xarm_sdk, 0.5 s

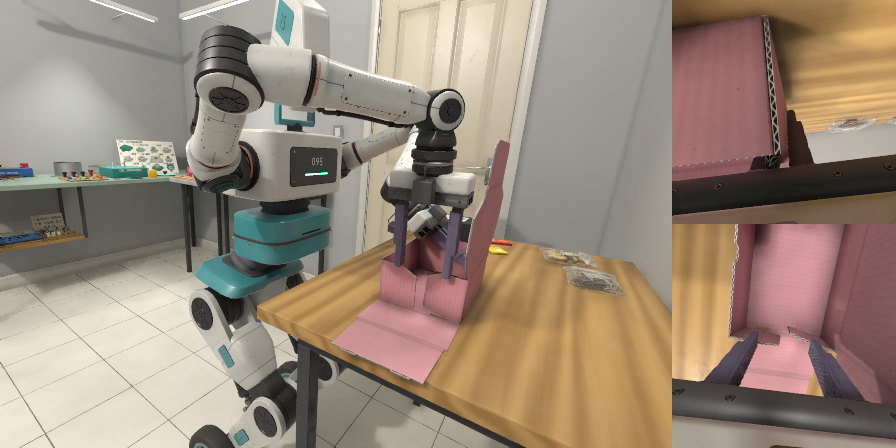R 495 -141 894, -1 10 -100, 100 1 -1, 75. L 543 77 839, 80 0 -61, 0 100 0, 10. Base. Camera 648 -676 1090, -52 82 -24, 84 55 5
right.set_servo_cartesian([495.0, -141.5, 894.4, -179.7, -5.6, 90.4])
right.set_gripper_position(500)
left.set_servo_cartesian([543.2, 76.6, 839.3, -179.6, 52.7, -179.8])
left.set_gripper_position(66)
base.move(0.0, 0.0, 0.0)

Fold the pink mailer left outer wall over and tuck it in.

right.set_servo_cartesian([492.6, -142.8, 883.4, -178.7, -5.2, 90.4])
right.set_gripper_position(503)
left.set_servo_cartesian([543.9, 76.2, 808.3, -180.1, 52.7, -180.3])
left.set_gripper_position(52)
base.move(0.0, -0.1, 0.0)
